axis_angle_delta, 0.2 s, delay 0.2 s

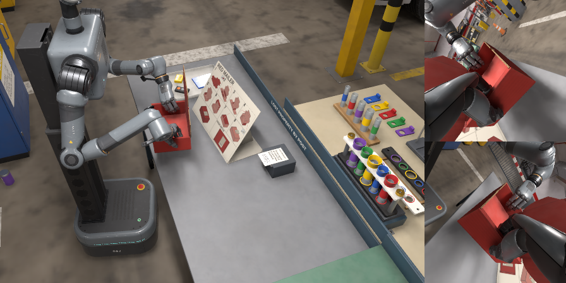R 399 -211 146, 34 2 -94, -6 100 0, 5, tips 17 41 123, 25 62 125, 6 62 124, -14 61 121. L 387 22 143, 35 2 -94, -4 100 0, 4, tips 17 -30 123, 24 -51 124, 6 -51 125, -13 -51 122. Base. Camera 462 -1391 1353, 6 70 -71, 100 -8 0

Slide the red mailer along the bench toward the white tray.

right position: 1.6 -2.2 -3.1; rotation: -0.04 0.00 1.00 1.2; gripper: 0.0; thumb: 0.3 1.5 -0.6; index: -0.1 -1.2 -0.4; middle: 0.0 -0.4 -0.1; ring: 0.0 -0.4 -0.1
left position: 1.1 -2.2 -3.0; rotation: 0.00 0.00 1.00 1.0; gripper: 0.0; thumb: 0.2 -1.8 -0.5; index: 0.0 0.6 -0.2; middle: 0.0 1.1 -0.6; ring: 0.1 0.8 -0.4
base: 0.0 0.0 0.0
